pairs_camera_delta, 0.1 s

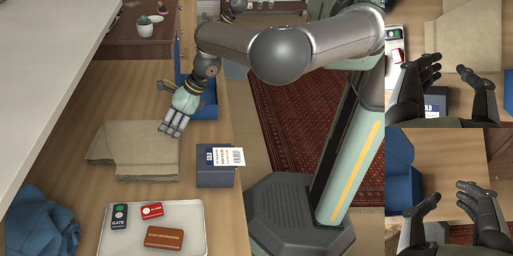R 56 -350 1351, -55 64 55, 2 -64 77, 30, tips 0 -25 145, 23 22 146, 0 23 146, -23 23 147. L -70 -3 931, -47 72 51, 8 -55 83, 29, tips 0 24 144, 23 -23 147, 0 -23 147, -23 -23 147. Base. Camera 721, -1 -77 -64

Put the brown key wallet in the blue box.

R: position x=+2 y=-1 z=+3 rotation rx=-0.1 ry=-0.4 rz=-0.1 grip=+1 thumb thumb_x=+0 thumb_y=+0 thumb_z=+0 index index_x=+0 index_y=+0 index_z=+0 middle middle_x=+0 middle_y=+0 middle_z=+0 ring ring_x=+0 ring_y=+0 ring_z=+0 | L: position x=+0 y=+0 z=+0 grip=+1 thumb thumb_x=+0 thumb_y=+0 thumb_z=+0 index index_x=+0 index_y=+0 index_z=+0 middle middle_x=+0 middle_y=+0 middle_z=+0 ring ring_x=+0 ring_y=+0 ring_z=+0 | base forward=+3 left=+5 turn_left=-0.2
